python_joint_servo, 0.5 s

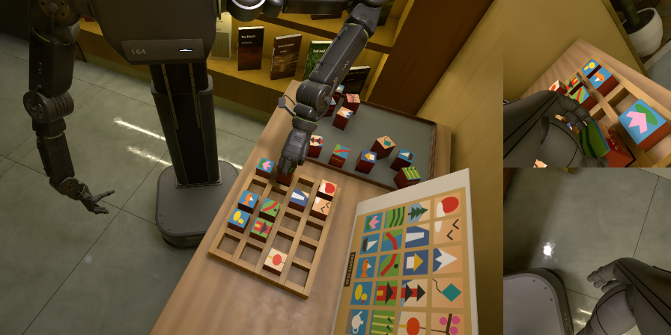R joints 5 32 -58 29 107 -33 11, 179 -331 549, -40 68 -61, 43 -45 -78, 81, tips 13 -10 103, 18 89 104, 3 90 105, -11 90 102, -24 88 86. L joints 47 95 -83 133 47 -27 28, 352 300 952, 0 0 -100, -86 51 0, 39, tips 13 -13 104, 20 -64 106, 6 -65 106, -8 -36 47, -18 -35 43. Torso joints 815. Base. Camera 818 113 1608, -58 11 -81, 13 99 4
right.servo_j([0.092, 0.563, -1.004, 0.504, 1.860, -0.578, 0.199])
right.gripper.move(0.081)
right.move_thumb(0.013, -0.010, 0.103)
right.move_index(0.018, 0.089, 0.104)
right.move_middle(0.003, 0.090, 0.105)
right.move_ring(-0.011, 0.090, 0.102)
right.move_little(-0.024, 0.088, 0.086)
left.servo_j([0.826, 1.650, -1.456, 2.323, 0.819, -0.475, 0.490])
left.gripper.move(0.039)
left.move_thumb(0.013, -0.013, 0.104)
left.move_index(0.020, -0.064, 0.106)
left.move_middle(0.006, -0.065, 0.106)
left.move_ring(-0.008, -0.036, 0.047)
left.move_little(-0.018, -0.035, 0.043)
torso.move(0.815)
base.move(0.000, 0.000, 0.000)

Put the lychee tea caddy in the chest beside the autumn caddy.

left.servo_j([0.821, 1.630, -1.470, 2.315, 0.745, -0.483, 0.550])
left.gripper.move(0.024)
left.move_thumb(0.014, -0.030, 0.101)
left.move_index(0.019, -0.056, 0.104)
left.move_middle(0.005, -0.057, 0.104)
left.move_ring(-0.009, -0.035, 0.047)
